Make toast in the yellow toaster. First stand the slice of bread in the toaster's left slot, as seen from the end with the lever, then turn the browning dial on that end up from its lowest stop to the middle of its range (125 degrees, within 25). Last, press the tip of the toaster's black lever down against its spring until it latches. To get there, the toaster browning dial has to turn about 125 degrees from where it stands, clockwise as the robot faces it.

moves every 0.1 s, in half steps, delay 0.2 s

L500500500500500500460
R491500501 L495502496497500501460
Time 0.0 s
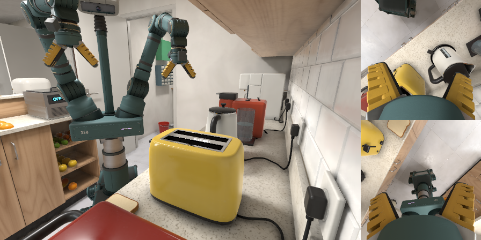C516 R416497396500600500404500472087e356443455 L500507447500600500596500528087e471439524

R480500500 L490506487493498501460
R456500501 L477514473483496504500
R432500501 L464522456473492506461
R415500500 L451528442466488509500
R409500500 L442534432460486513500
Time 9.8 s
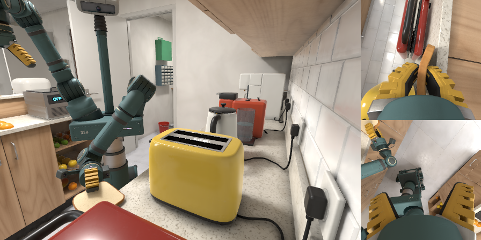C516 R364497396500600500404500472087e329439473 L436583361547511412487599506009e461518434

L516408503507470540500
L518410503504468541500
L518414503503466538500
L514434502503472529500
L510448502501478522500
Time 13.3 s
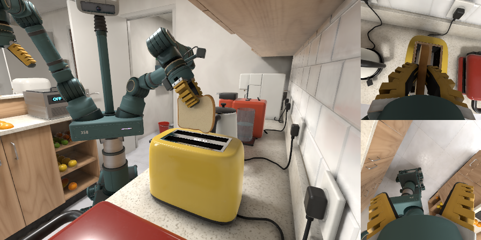C516 R364497396500600500404500472087e329439473 L511520376550582472452500412009e505490471

L500528500
L500538500
L500542500
L500542500
L500542500
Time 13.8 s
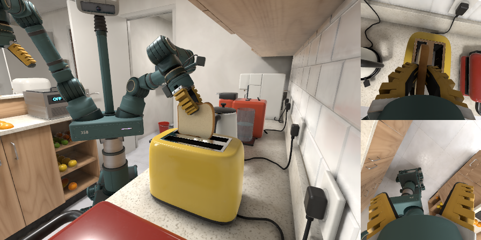C516 R364497396500600500404500472087e329439473 L511527376550582473452500412009e506492471

L500542500
L500538500e508524497
L500532500
L500522500
L500514500
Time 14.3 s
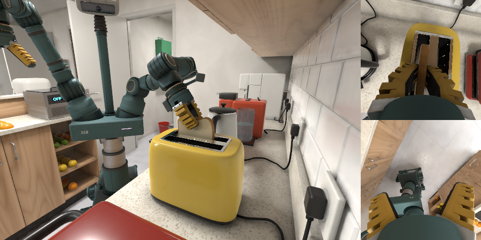C516 R364497396500600500404500472087e329439473 L511538376550582473452500412009e508497471

L500506500
hold
hold
hold
hold
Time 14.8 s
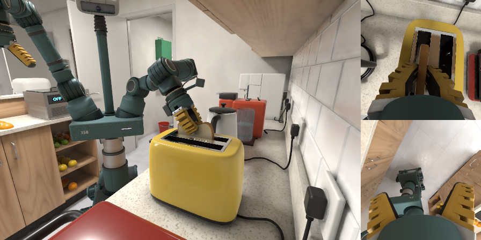C516 R364497396500600500404500472087e329439473 L511540376550582473452500412009e509499471

hold
hold
hold
L500500500500500500516
hold
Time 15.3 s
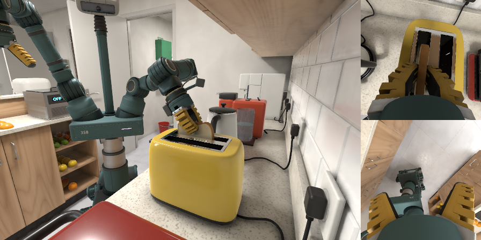C516 R364497396500600500404500472087e329439473 L511540376550582473452500412009e509499471

hold
hold
L499500502
L493494506
L483484510
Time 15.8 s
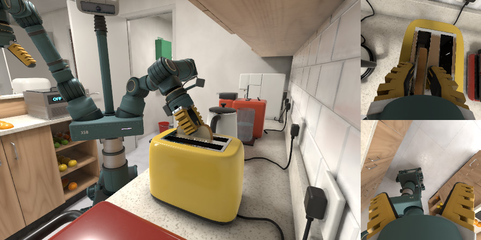C516 R364497396500600500404500472087e329439473 L511540376550582472452500412026e509499471

L464474517498498499500
L445466527494498499500
L425470533485496500500
L410478538477492499500e500476515
L396488540471490496500e497484507
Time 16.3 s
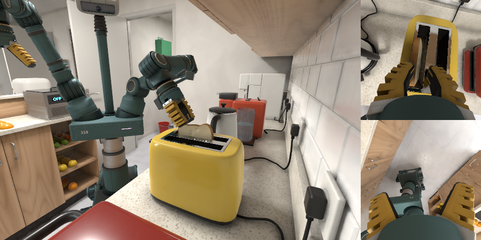C516 R364497396500600500404500472087e329439473 L502534380551581470453497412026e508494473

L384496542465488496500e491486496
L385512540458486497500e486498481
L389532535450484496500e480516461
L415564520446484494500e476544444
L437592504441482494500e476570433
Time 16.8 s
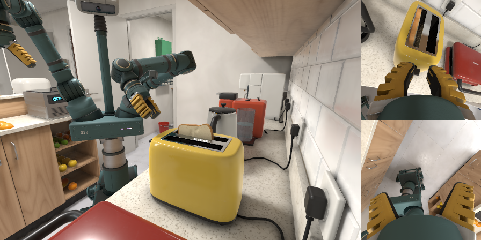C516 R364497397500600500404500472087e329439473 L474534391557566452462470413026e507490473

L468612488442482497500e476594433
L488618482447484497500e475606441
L502616479451486497500e480618456
Re502500501 L509610478456488496500e487636475
L520594478462490497500e498638499
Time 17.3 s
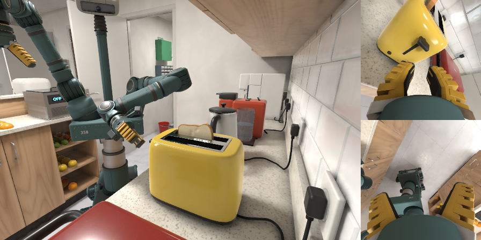C516 R364497397500600500404500472087e329439473 L463560390569534436471432433026e500509458

L528578481471492496500e501624513
L524550484482494497500e504580517
L518530488490498498500e502546512
L509512493e503518508
hold
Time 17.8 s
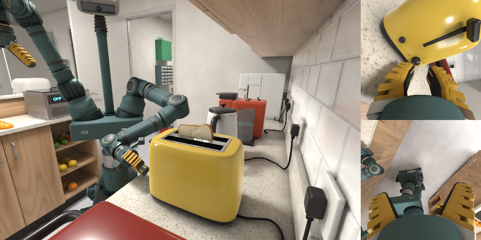C516 R364497397500600500404500472087e329439473 L468580385574515435474417451026e499540456

hold
hold
L511502496
L518504493e508514512
L524506491e511528520
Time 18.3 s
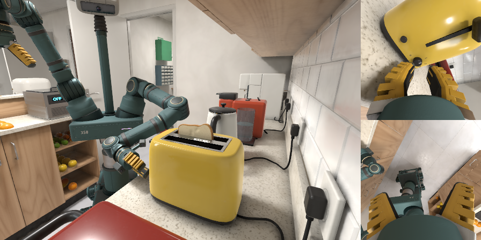C516 R364497396500600500404500472087e329439473 L469581384574514434473416452026e499543458

L523508488e510534522
L523506488e507528518
L520504489e506520516
L514502493e505516513
L511502496e502516510
